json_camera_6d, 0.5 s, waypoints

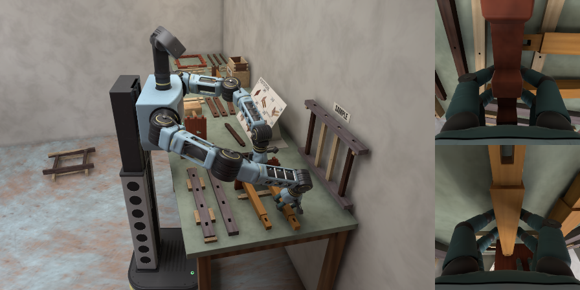R 283 252 1428, -14 55 82, -96 13 -25, 23, tips 19 -20 130, 19 20 130, -19 20 130, -19 -20 130. L 179 124 1546, -3 79 62, 28 60 -75, 11, tips 19 13 130, 19 -14 130, -19 -14 131, -19 13 130. Base. Camera 1010, 0 -85 -53
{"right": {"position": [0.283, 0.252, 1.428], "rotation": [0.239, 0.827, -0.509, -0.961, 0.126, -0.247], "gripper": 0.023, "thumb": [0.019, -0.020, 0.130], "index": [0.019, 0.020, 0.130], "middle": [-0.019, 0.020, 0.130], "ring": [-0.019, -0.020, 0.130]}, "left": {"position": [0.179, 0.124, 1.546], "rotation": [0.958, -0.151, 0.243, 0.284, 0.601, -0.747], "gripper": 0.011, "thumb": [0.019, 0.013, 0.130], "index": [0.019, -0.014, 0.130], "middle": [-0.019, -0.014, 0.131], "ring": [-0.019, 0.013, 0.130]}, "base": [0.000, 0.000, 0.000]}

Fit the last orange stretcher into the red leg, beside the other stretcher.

{"right": {"position": [0.277, 0.233, 1.457], "rotation": [0.250, 0.836, -0.489, -0.956, 0.133, -0.263], "gripper": 0.008, "thumb": [0.019, 0.006, 0.119], "index": [0.019, -0.022, 0.101], "middle": [-0.019, -0.022, 0.102], "ring": [-0.019, 0.021, 0.104]}, "left": {"position": [0.179, 0.126, 1.548], "rotation": [0.958, -0.151, 0.243, 0.284, 0.601, -0.747], "gripper": 0.000, "thumb": [0.019, -0.012, 0.115], "index": [0.019, 0.026, 0.100], "middle": [-0.019, 0.027, 0.099], "ring": [-0.019, -0.026, 0.101]}, "base": [0.000, 0.000, -0.001]}
